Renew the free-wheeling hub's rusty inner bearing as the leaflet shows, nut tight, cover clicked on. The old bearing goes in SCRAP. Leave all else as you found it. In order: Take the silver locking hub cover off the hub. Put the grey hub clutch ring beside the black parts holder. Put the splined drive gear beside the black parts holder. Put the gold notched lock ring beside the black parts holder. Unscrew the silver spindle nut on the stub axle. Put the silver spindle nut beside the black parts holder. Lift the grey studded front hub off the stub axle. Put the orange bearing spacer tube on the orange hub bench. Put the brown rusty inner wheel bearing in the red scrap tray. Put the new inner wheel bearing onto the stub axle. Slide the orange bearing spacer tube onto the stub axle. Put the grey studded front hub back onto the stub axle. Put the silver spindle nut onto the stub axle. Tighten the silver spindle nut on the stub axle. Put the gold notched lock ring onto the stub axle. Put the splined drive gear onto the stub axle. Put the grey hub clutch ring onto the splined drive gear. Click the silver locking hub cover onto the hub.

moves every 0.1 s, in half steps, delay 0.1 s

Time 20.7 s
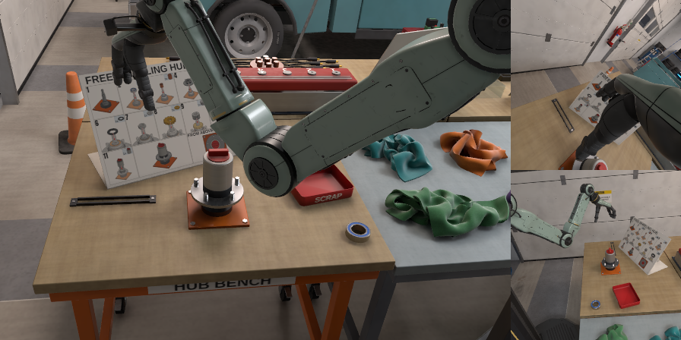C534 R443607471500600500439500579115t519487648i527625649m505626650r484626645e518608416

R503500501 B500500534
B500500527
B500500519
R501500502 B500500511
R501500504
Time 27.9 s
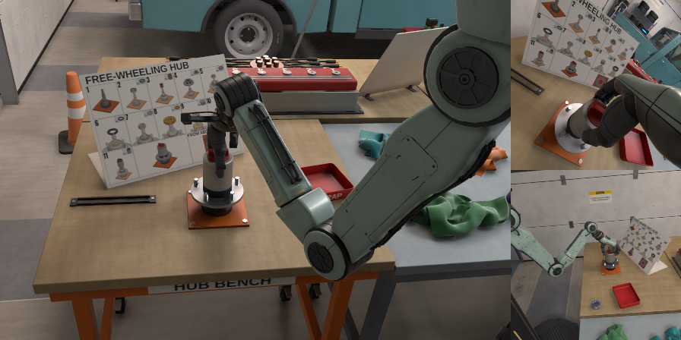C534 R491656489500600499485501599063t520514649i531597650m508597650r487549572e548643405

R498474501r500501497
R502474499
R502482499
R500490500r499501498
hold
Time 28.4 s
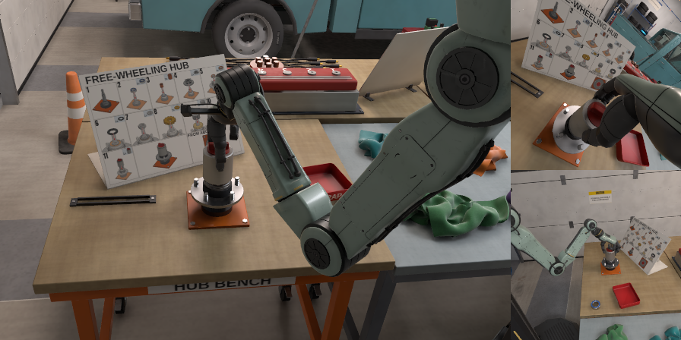C534 R490651489500600500485500599063t520514649i531597650m508597650r487550569e547642407

hold
hold
R500498500
R500496500t503543490i498479497m499480495r500501500
R500490500t502535493i498483498m499484496
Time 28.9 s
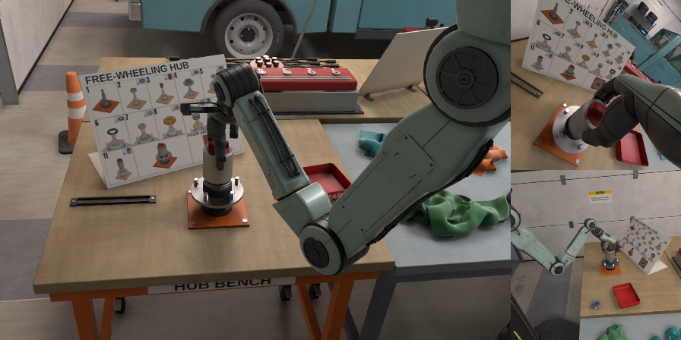C534 R490651489500600500485500599063t520514649i531597650m508597650r486551567e547641407

R500478500t502530495i498485498m500486497
R500460500t502526496i498487498m500488497
R500444500t501524497i499488499m500489498
R500432500t501522497i499489499m500490498
R510434503t501521498
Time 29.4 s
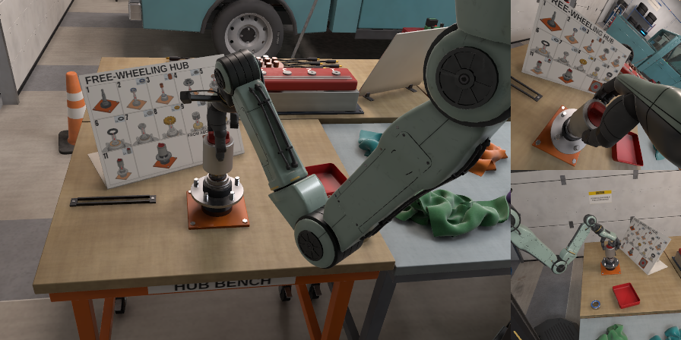C534 R490642489500600500485500599064t520514649i531597650m508597650r486552567e544640410

R526446507t501520498i499490499m500491498
R547478512500500500500
R567516517t501519498i499491499
R576544520
R571560518
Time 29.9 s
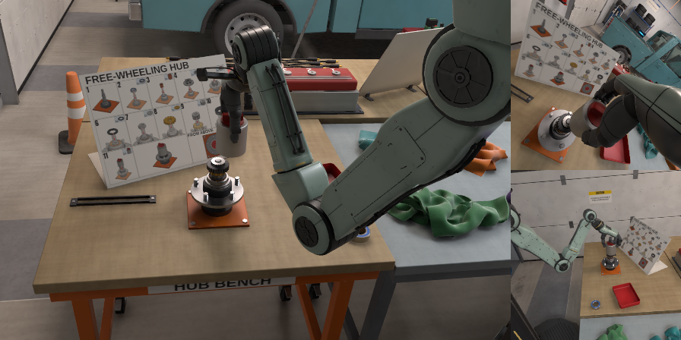C534 R502635492500600500485500599065t520513649i531597650m508597650r486552567e548640413

R564570516m500492498
R559574514t501518498
R554578514
R547582512
R536586510
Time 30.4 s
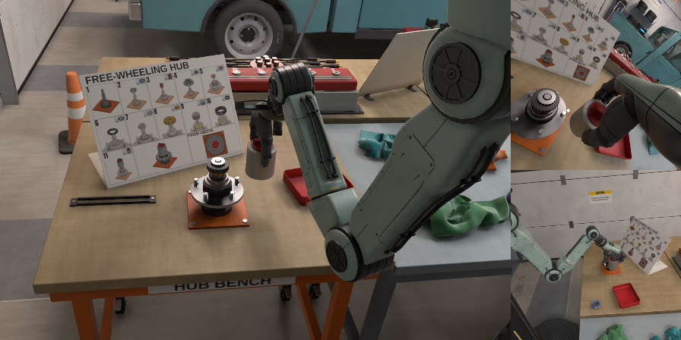C534 R519656497500600499485501599065t520513649i531597650m508597650r486552567e561646402

R524586506
R513574501
R504554500
R500534500
R499518498
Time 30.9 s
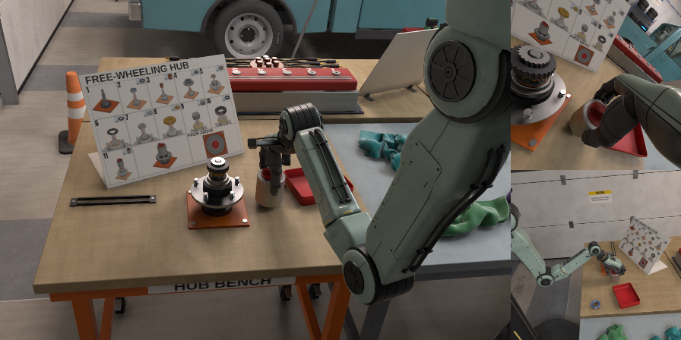C534 R524676498500600499485501599065t520513649i531597650m508597650r486552567e565647395

R499508498
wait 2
Rt500509500i499495500m500496500
R500500500t500499500i500499500m500499500
Ri500501500m500501500
hold
Rt500499500i500501500m500501500
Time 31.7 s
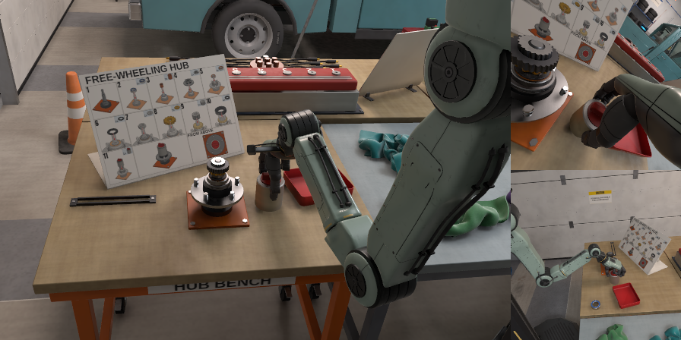C534 R524677498500600500485500599069t520511649i531600650m508599650r486552567e566648394

Ri500501500m500501500
Rt500495500i500505500m500505500r500500501
R500498500t500495500i500507500m500507500r500498505
R500480500i499505500r500499506
R500460500m500503500r500499506
R500440500r500499506
R497428499t500503500i500499500m500499500r501498507
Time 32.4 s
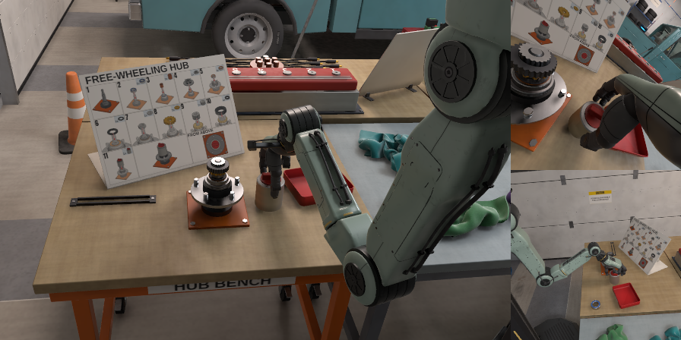C534 R524673498500600500485500599081t519506649i531606650m508606650r486550573e565647395

R479422495t500506500i500496500m500495500
R453422490
R432432483t500505500i500496500m500495500
R417444478t500504500i500495500m500495500
R409460475
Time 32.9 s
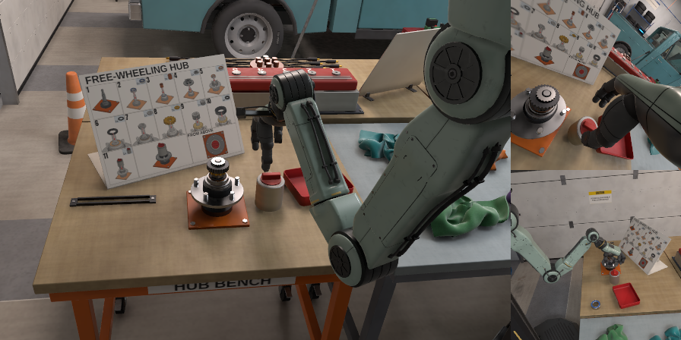C534 R513651495500600501486499599070t520512649i530601650m508601650r487548580e555644406

R406474474t500503500i500499500m500498500r500500499
R417500478t499500500i500499500m500499500
R433526483t500501500i500499500m500498500
R464542490t500506500i500496500m500496499r500500498
R490546497t500501500i500499500m500499500r500500501
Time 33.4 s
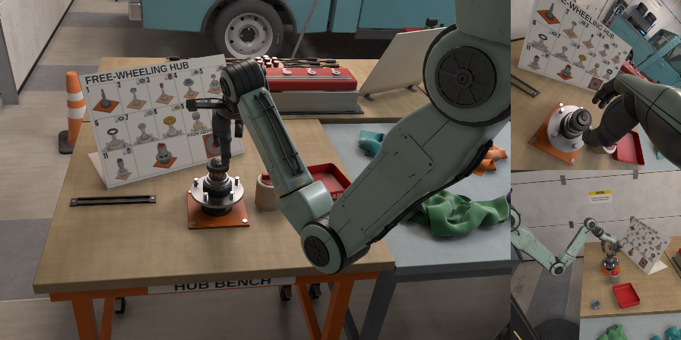C534 R492650489501600500486500599064t519515649i530598650m508597650r487548579e547641407

R502538499t500503500i500496500m500496500
R500524500501502502500t500504500i500495500m500496500
R497512499t500504500m500495500
R499506498500500500500t500504500i500495500m500495500
R503500501t500504500i500495500m500495500
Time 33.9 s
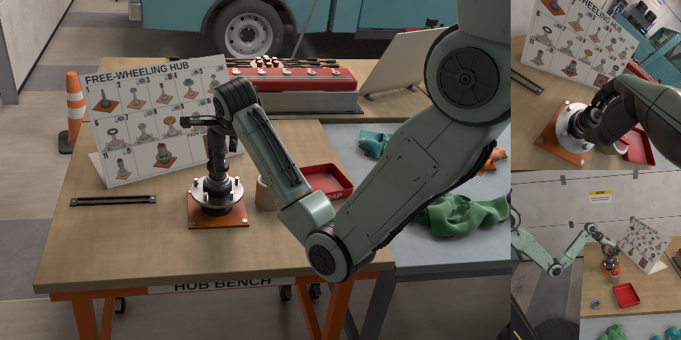C534 R490658489500600500486500599052t520521649i530591650m508591650r487548580e549643404

R503500501500498500500i500495500m500495500
Rt500499500i500494500m500501500
Rt500504499i500498499m500498499r500500499
R500500500t500510499i500497499m500496499r500500497
Rt501515498i499496499m500493499r500500496
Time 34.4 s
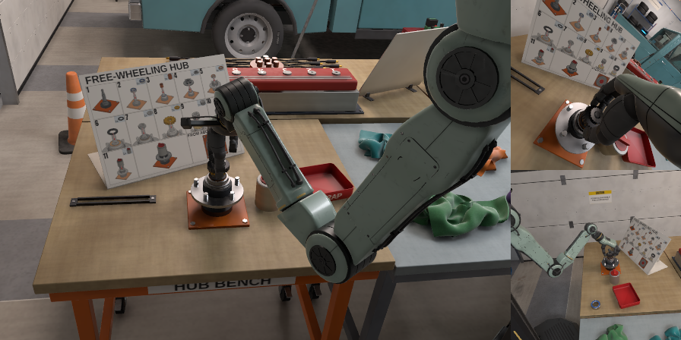C534 R490658489500600500485500599048t520521649i531587650m508589650r487549580e549643404

Ri499495499m500494499
R500494500t501514498i499493499m500493498r500500496
R500488500t501513498
R500474500r500500497
R497460499r500500497
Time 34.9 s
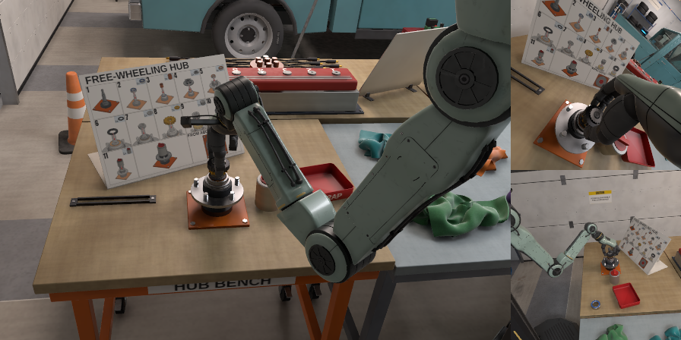C534 R490656489500600500485500599046t520522649i530587650m508588650r487549574e549643405

R472460500500496500500
R443472502500492500500r500501497
R420492503499488498500
R406510501500484500500r500501497
R402520501501482502500
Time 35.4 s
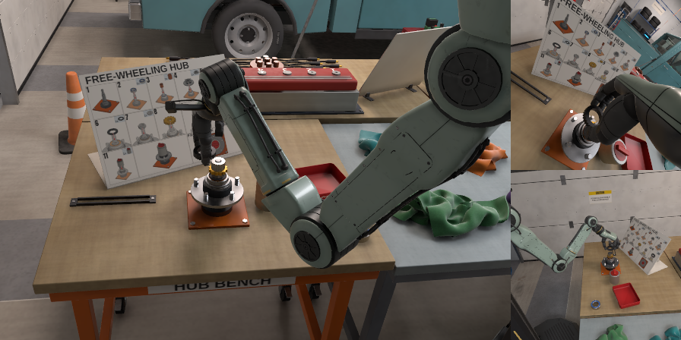C534 R477650489501600500478500598046t520522649i530587650m508588650r487550570e538638410

R402526501501482502500r499501498
R405530502501480502500
R406534501501478502500
R406538501501478502500
R406540501501478502500
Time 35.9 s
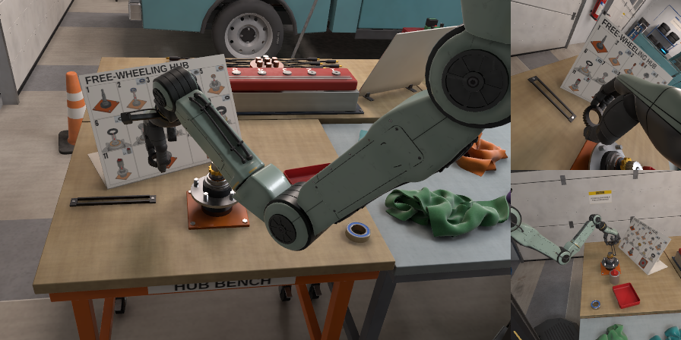C534 R450659489501600500460501592046t520522649i530587650m508588650r486551568e527631414

R408542501501480502500
R413544501501480504500
R421546500501482504500
R428548502501484504500
R441550503501488504500
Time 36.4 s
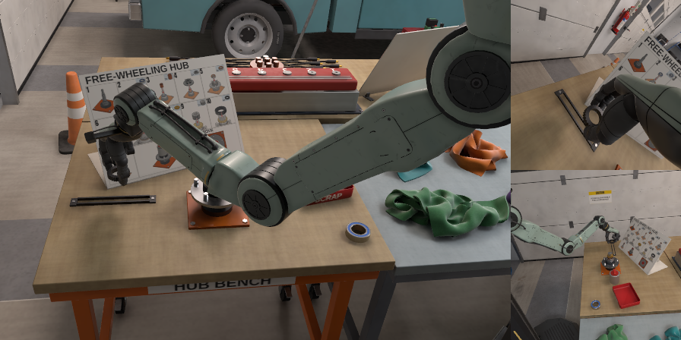C534 R425671490501600499444501583046t520522649i530587650m508588650r486551568e514620419

R455552500501492504500
R464554501501492504500
R477548500
R492542501501498502500
R500532500
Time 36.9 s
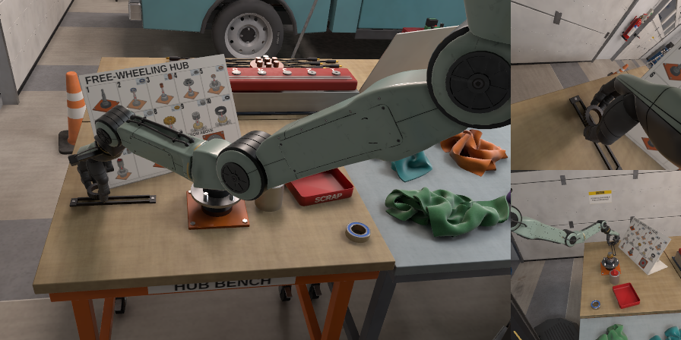C534 R415685490501600499438501578046t520522649i530587650m508588650r486551568e507612422

R503516501
R503506501
hold
hold
Rt501509499i500496499m500495499r500501500
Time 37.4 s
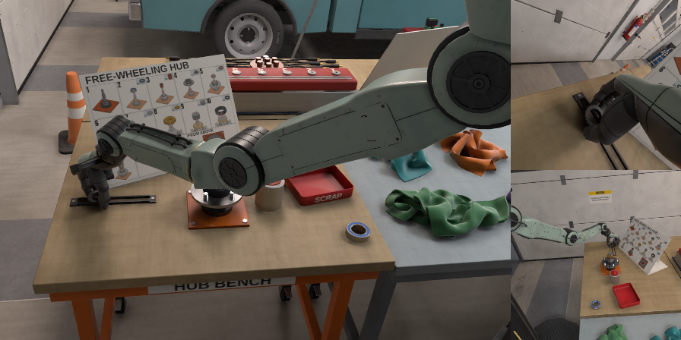C534 R415688490500600500438500578048t520521649i531588650m508588650r486551568e507612422

R500500500t500502500i500499500m500499500r500501500
Rt500499500i500501500m500501500r500499500
Rr500499500
Rt500499500i500501500m500501500
Ri500501500m500501500
Rt500496500i500504500m500504500
R500496500t500494500i500507500m500507500r500499504
R500478500t500495500r500499506
R502456499t500504500i500498500m500498500r501498512
R517444500500504500500t500507500i500495500m500495500
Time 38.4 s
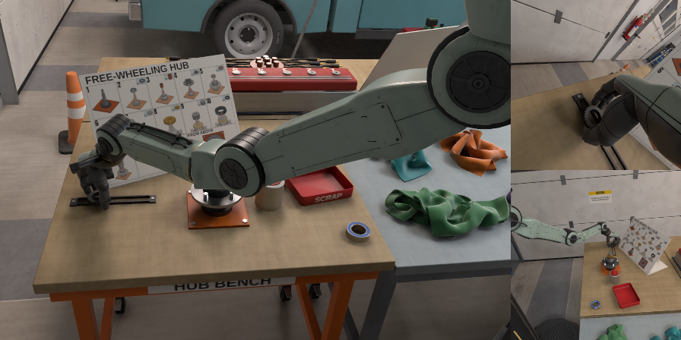C534 R415685490500600500438500578062t520515649i531595650m508596650r486549572e508614422

R532440499500506500500
R544442498500508500500t500505500i500496500m500495500
R556444500499512498500i500498500m500498500r500500499
R568450498499514498500t499500500r500501500
R578452498499516498500t500500499i500499500m500499500
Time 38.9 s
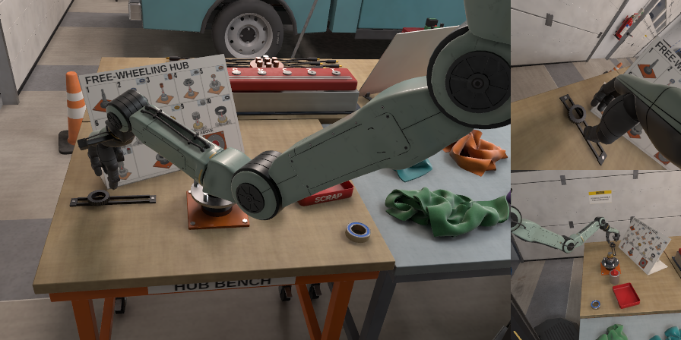C534 R427669490499600501444499583046t520524649i531589650m508589650r487548580e519625417

R585454500499520498500t500505499i500497499m500496499r500500499
R590456500499522498500t500501500i500499500m500499500r499500500
R592460499497522497500t500503500i500498500m500499500
R594464499497520497500t500499500i500501500m500501500r500500501
R594466499499520498500t500499500i500501500m500501500
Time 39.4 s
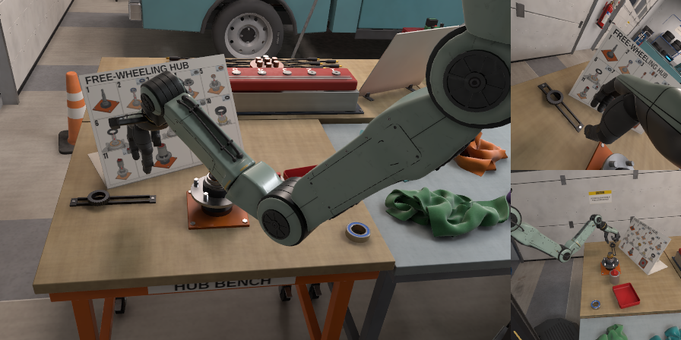C534 R451656489499600501461499592042t520526648i531587650m508587650r486549580e530633413

R595468498499522498500
R595470498499520496500
R598476499499518496500
R598484499499516496500
R588500501499514498500
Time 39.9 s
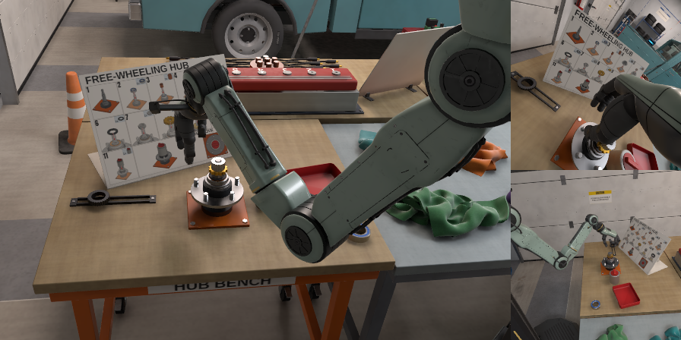C534 R475649489499600501477499597044t520525648i531588650m508588650r487548580e539638410

R571516501499510498500
R542526499497506499500
R515530499t500501500i500499500m500499500
R501528502499502498500t500505500i500496500m500495500
R499520503501502497500
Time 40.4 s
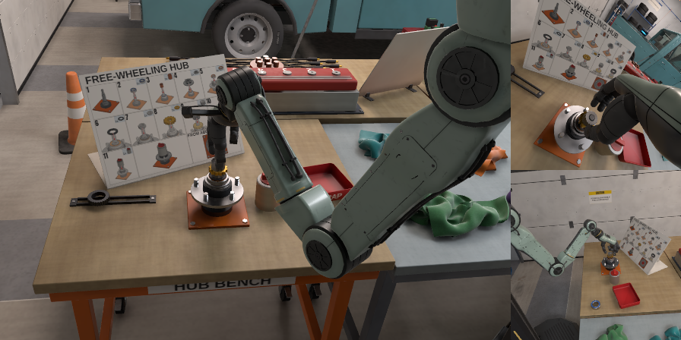C534 R490654489499600500485500599043t520525648i531587650m508587650r487548580e548642405

R500510500i500496500m500495500
R502506499500502500500t500503500i500496500m500495500
R500502500500500500500t500503500i500496500m500495500
R500500500500498500500t500503500i500496500m500495500
Rt500504500i500495500m500495500
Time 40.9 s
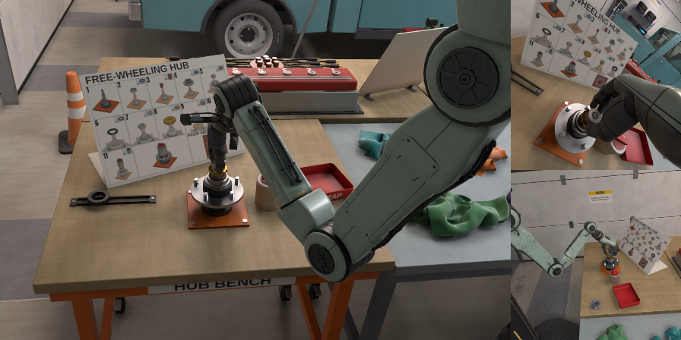C534 R491656489500600500486500599031t520530649i531581650m508580650r487548580e549643404

R500500500t500499500m500501500
Ri500495500m500501500
Rt500504499i500499500m500497499r500500499
Rt501510498i499498499m500494498r500500497
Rt500507499m500496499r500500496
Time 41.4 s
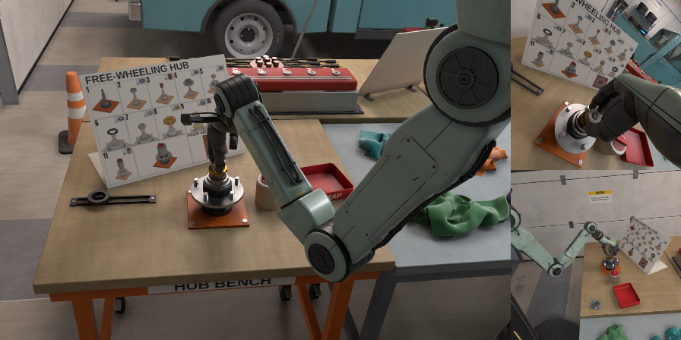C534 R490656489500600500486500599028t520531649i531577650m508578650r487548580e549643404

Rt500507499i499497499
R499500498t500508499i500496499m500496499r500500496
Rt500509498
Rm500495498r500500497
Rr500501497
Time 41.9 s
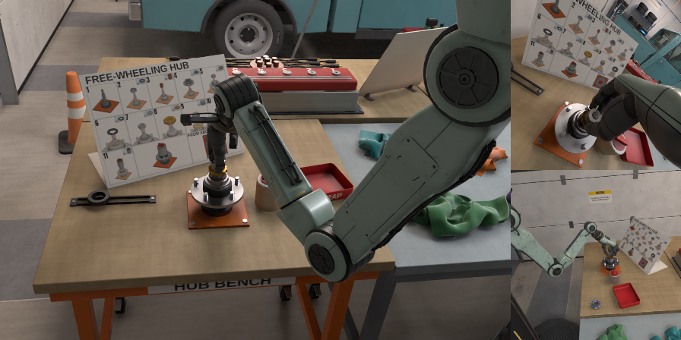C534 R490656489500600500486500599026t520532649i531578650m508577650r487549574e549643404

Rr500501497
R500498500
R500494500r500501497
R499482498
R500464500
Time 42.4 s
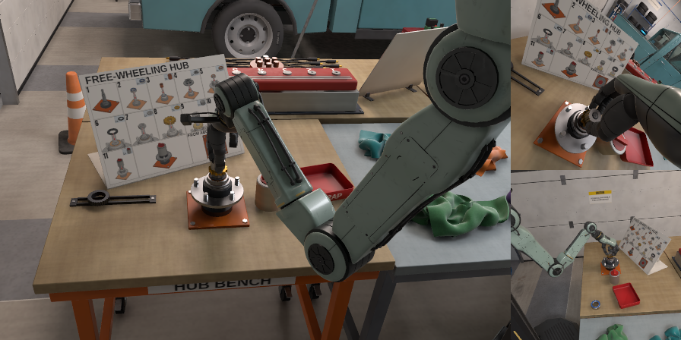C534 R490655489500600500486500599026t520532648i531578650m508578650r487550570e548643405

R488458496r500501498
R465470488t501509498i499495499m499494498
R441498480t501510498
R424532475t501512497i499494498m499493497
R419556473
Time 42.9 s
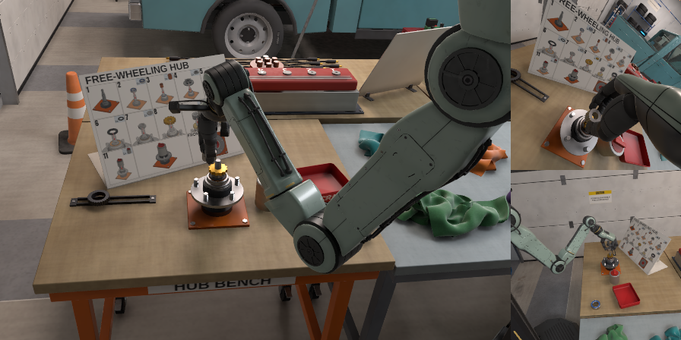C534 R481650485500600500486500599026t520532648i531577650m508577650r487551567e541640406

R422568474m500493498
R429574476m500494498
R434580478
R443584481
R458590486
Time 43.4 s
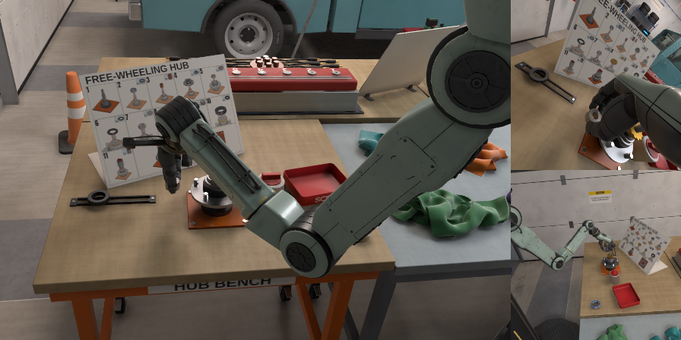C534 R462668479501600500486500599025t520533648i531577649m508577650r487551567e537639403

R475582490
R490562495
R499538498
R503520501
R503510501
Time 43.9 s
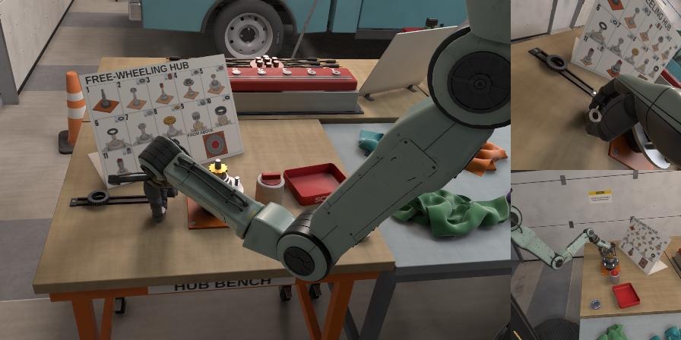C534 R456688477500600500485500599025t520533648i531577649m508577650r487551567e536640401

hold
hold
Rt500509498i499496499m500495498
R500498500t500504499i500499499m500498499
Rt500499500i500501500m500501500
hold
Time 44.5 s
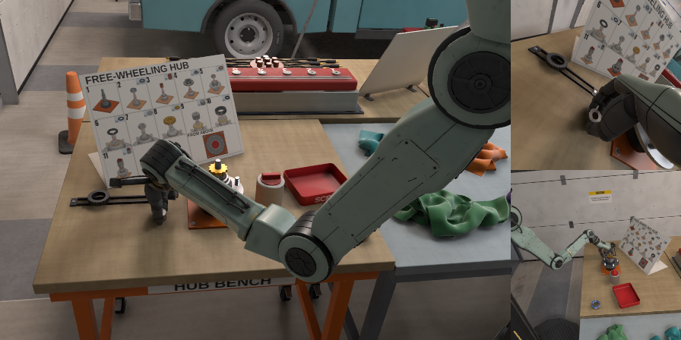C534 R456688477500600500486500599026t519532648i531578649m508577650r487551567e537640401

Rt500499500i500501500m500501500
Ri500501500m500501500
Rt500498500i500503500m500503500
R500498500t500493500i500507500m500508500r500499503
R500480500t500494500r500499506
R502456499t500499500i500502500m500502500r500499506
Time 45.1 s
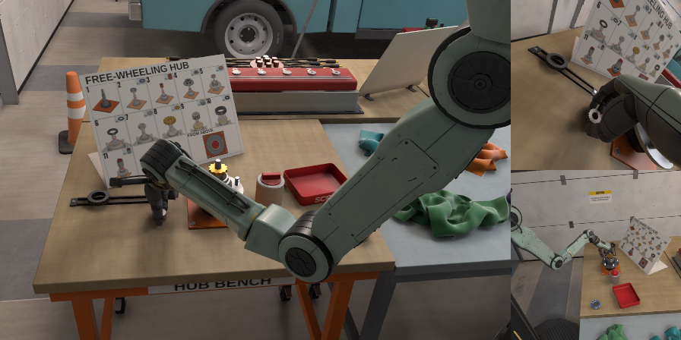C534 R456688477500600500486500599037t519527648i531583649m508584650r487551569e537640401

R512430504t500499500i500502500m500502500r500499507
R528412511t500496500i500505500m500505500r500499506
R544410515t500493500i500508500m501508500r500499505
R558416518r500499503
R568424521
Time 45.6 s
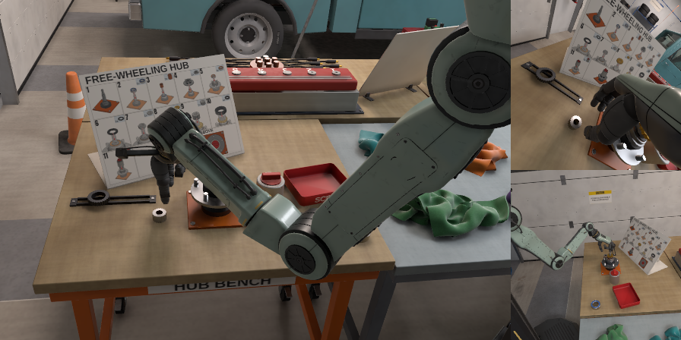C534 R463666479499600501485499599051t519521648i531591649m508591650r487549578e538640403

R574430525m500501500r500500501
R579438528
R582448529
R574474525
R562504521
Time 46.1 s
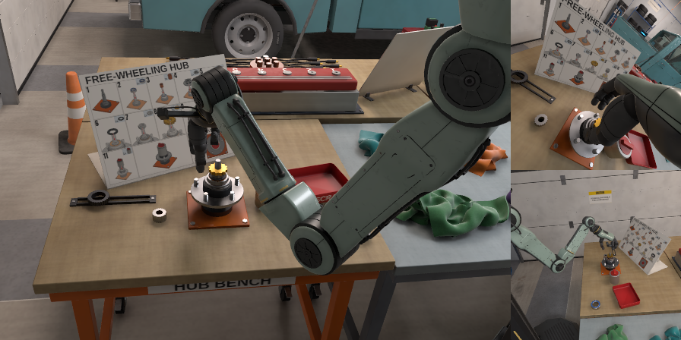C534 R482650486499600501485499599055t519519648i531593649m508593650r487549580e543640407

R537536512
R512558504t500502500m500499500
R500550500t500505500i500496500m500495500
R498528501500502500500t500505500
R500512500t500505500i500496500m500495500
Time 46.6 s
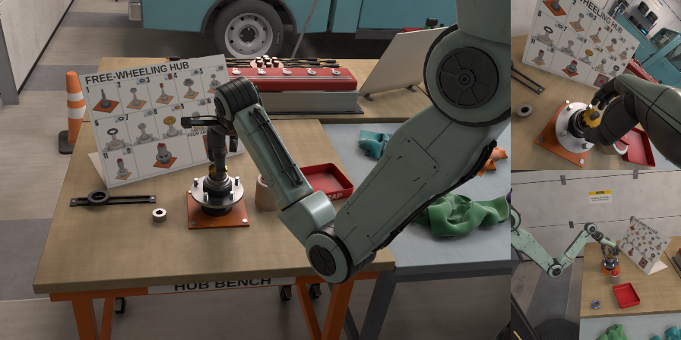C534 R490659489500600500486500599050t519522649i531591649m508590650r487549580e550643403

R502506499t500504500i500496500m500495500
Ri500496500m500495500
R500500500500498500500t500503500m500495500
Rt500499500i500496501m500501500
Rm500501500
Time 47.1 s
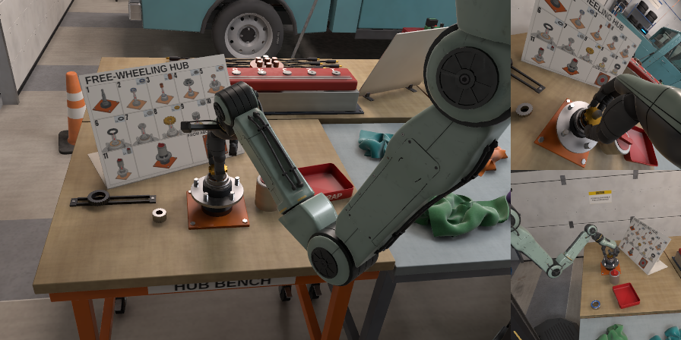C534 R490660489500600500486500599041t520525649i531586649m508585650r487549580e550643403

Rt500501500i500501500m500499499
Rt500506499i499499499m500496499r500500499
Rt500509499i499498499m500494499r500500496
R500496500t500509499i499496499
R500488500t501509498i499496499r500500496
R500466500m500494498r500500497
